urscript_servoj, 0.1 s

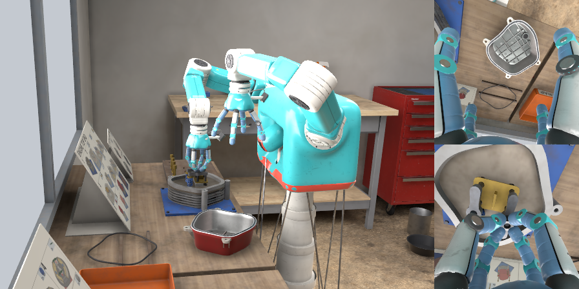R joints 106 32 -92 104 104 -71 31, 378 -21 955, 0 1 -100, 52 85 0, 9, tips 0 -10 123, 12 0 123, 0 12 123, -11 0 122. L joints 115 81 -76 129 -53 93 -132, 299 240 1139, -1 1 -100, -90 43 1, 126, tips 0 73 123, 73 0 123, 0 -73 123, -73 0 123. Torso joints 429. Base. Camera 600 1528 1469, -18 -95 -26, -98 17 3
servoj([1.8464, 0.5504, -1.6020, 1.8121, 1.8131, -1.2377, 0.5432]) # right
rq_move(237) # right
set_thumb([0.000, -0.010, 0.123]) # right
set_index([0.012, 0.000, 0.123]) # right
set_middle([0.000, 0.012, 0.123]) # right
set_ring([-0.011, 0.000, 0.122]) # right
servoj([2.0141, 1.4116, -1.3322, 2.2437, -0.9255, 1.6305, -2.3066]) # left
rq_move(0) # left
set_thumb([0.000, 0.073, 0.123]) # left
set_index([0.073, 0.000, 0.123]) # left
set_middle([0.000, -0.073, 0.123]) # left
set_ring([-0.073, 0.000, 0.123]) # left
set_torso([0.429])
set_base([0.000, 0.000, 0.0000])

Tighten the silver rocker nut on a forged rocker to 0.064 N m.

servoj([1.8698, 0.5487, -1.6289, 1.8150, 1.8276, -1.2125, 1.0176]) # right
rq_move(255) # right
set_thumb([0.000, 0.001, 0.117]) # right
set_index([-0.004, 0.000, 0.113]) # right
set_middle([0.000, -0.005, 0.113]) # right
set_ring([0.004, 0.000, 0.113]) # right
servoj([2.0137, 1.4124, -1.3323, 2.2444, -0.9259, 1.6300, -2.3070]) # left
set_base([0.000, 0.000, -0.0002])
